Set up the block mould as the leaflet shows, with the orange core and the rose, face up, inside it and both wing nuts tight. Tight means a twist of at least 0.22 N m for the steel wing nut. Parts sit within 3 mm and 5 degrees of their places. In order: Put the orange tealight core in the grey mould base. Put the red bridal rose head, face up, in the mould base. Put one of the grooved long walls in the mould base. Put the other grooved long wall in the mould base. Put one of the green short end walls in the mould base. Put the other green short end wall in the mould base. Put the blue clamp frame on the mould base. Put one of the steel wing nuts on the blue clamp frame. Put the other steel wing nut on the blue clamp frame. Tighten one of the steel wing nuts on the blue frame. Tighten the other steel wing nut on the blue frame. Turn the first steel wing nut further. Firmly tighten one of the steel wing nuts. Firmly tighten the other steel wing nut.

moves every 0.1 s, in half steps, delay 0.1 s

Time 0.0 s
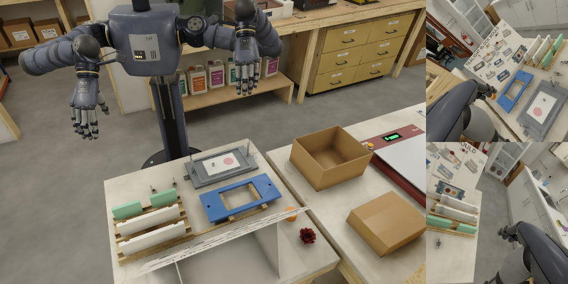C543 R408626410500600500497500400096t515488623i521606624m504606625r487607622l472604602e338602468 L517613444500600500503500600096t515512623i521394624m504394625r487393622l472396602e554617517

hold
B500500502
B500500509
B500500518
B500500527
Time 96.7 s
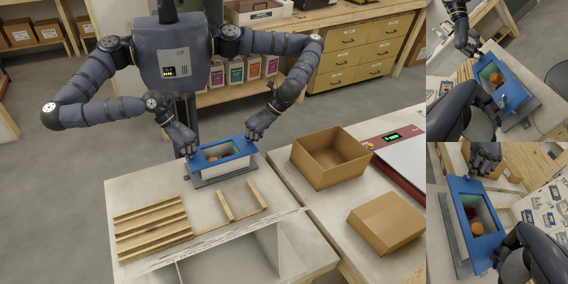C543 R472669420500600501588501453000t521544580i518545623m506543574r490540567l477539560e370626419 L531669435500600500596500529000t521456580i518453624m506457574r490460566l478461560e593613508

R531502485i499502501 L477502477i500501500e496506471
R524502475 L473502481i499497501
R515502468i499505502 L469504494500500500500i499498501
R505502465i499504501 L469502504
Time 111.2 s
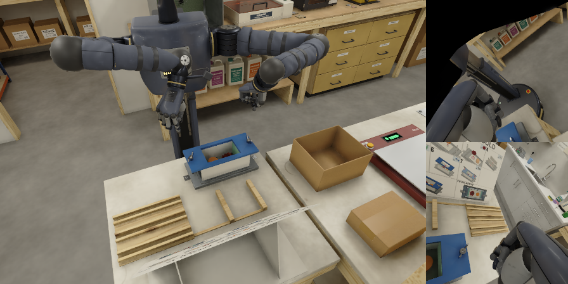C543 R464644423500600500464500407000t521544580i517547624m506543574r490540567l477539560e402574417 L531644450500600498539499408000t521456580i517452624m506457574r490460566l478461560e588604485

Li500499500
Li500499500
hold
L498500501
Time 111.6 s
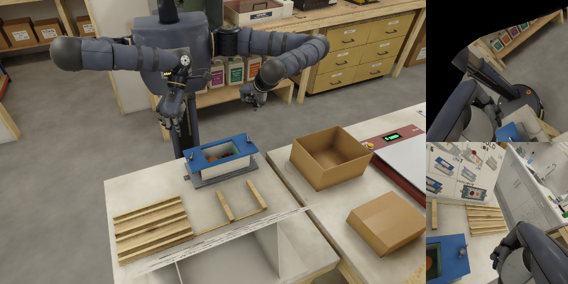C543 R464644422500600500464500407000t521544580i517547624m506543574r490540567l477539560e402574418 L532644450500600499539499408000t521456580i518454624m506457574r490460566l478461560e588604484

hold
hold
hold
hold
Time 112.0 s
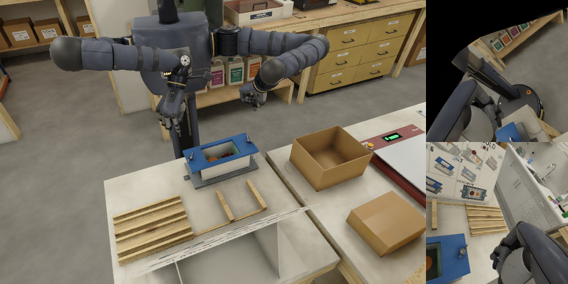C543 R464644422500600500464500407000t521544580i517547624m506543574r490540567l477539560e402574417 L532644450500600499540499408000t521456580i518455624m506457574r490460566l478461560e588604484

hold
hold
hold
hold
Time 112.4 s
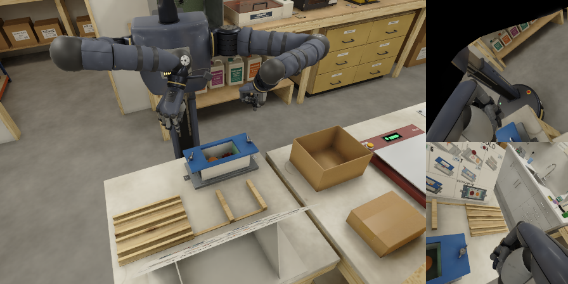C543 R464644422500600500464500407000t521544580i517547624m506543574r490540567l477539560e402574417 L532644450500600499539499408000t521456580i518455624m506457574r490460566l478461560e588604484

hold
hold
hold
hold
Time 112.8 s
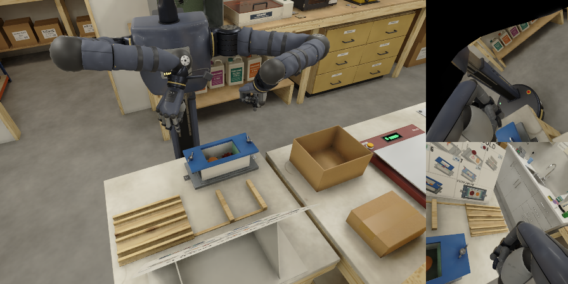C543 R464644422500600500464500407000t521544580i517547624m506543574r490540567l477539560e402574417 L532644450500600499539499408000t521456580i518455624m506457574r490460566l478461560e588604484

done
